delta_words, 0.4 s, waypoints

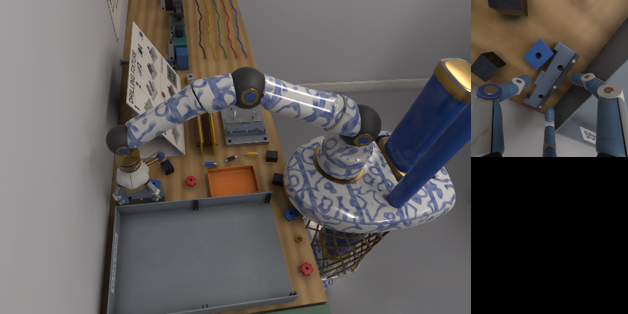R -230 868 509, 0 100 1, 16 1 -99, 74, tips 0 -43 147, 41 24 147, -39 22 147. Base. Camera 910, 6 79 61, 100 -7 0

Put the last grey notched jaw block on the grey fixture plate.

R right 2 down 30 near 3 tipnear 3 tipright 1 close 3t500500500i496498500m501500500 B500500500
